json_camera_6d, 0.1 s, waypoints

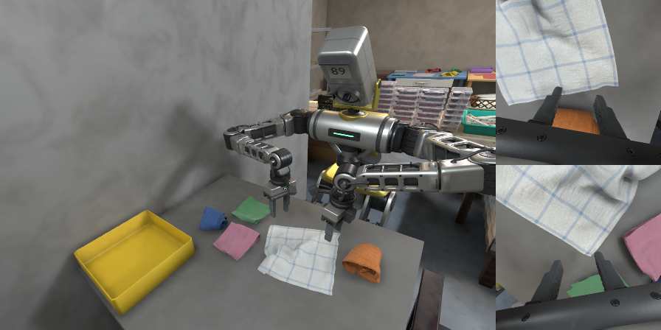R 116 168 885, 4 90 43, -84 26 -47, 50. L 270 211 760, 1 85 52, 73 -37 58, 50. Base. Camera 637, -8 -89 -45
{"right": {"position": [0.116, 0.168, 0.885], "rotation": [0.540, 0.339, -0.770, -0.841, 0.260, -0.475], "gripper": 0.050}, "left": {"position": [0.270, 0.211, 0.760], "rotation": [-0.685, -0.373, 0.626, 0.728, -0.366, 0.579], "gripper": 0.050}, "base": [0.000, 0.000, 0.000]}

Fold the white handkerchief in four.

{"right": {"position": [0.126, 0.166, 0.885], "rotation": [0.431, 0.375, -0.821, -0.901, 0.225, -0.371], "gripper": 0.050}, "left": {"position": [0.251, 0.221, 0.742], "rotation": [-0.552, -0.414, 0.724, 0.833, -0.305, 0.461], "gripper": 0.050}, "base": [0.000, 0.000, 0.000]}
